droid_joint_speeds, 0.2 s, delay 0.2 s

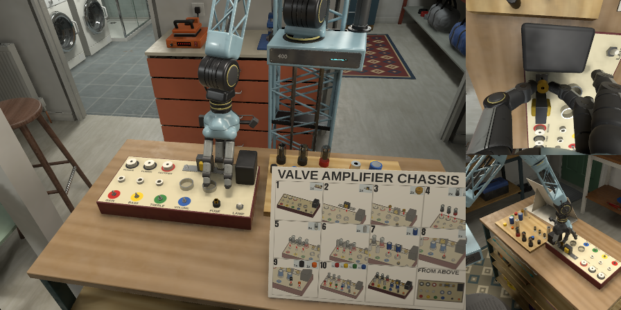R joints 12 38 0 114 0 25 -22, 657 -142 98, 5 0 -100, 99 16 5, 17, tips 0 -23 175, 30 98 175, 0 18 177, -30 98 175. Torso joints 557. Base. Camera 1363 160 708, -74 -29 -61, -33 94 -5

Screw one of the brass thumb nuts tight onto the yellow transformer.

[0.00, -0.02, 0.00, 0.01, 0.00, 0.01, 0.00, 0.98, 0.000, 0.000, 0.000, 0.000, 0.000, 0.000, 0.000, 0.000, 0.000, 0.000, 0.000, 0.000, -0.001, 0.000, 0.000, 0.00]
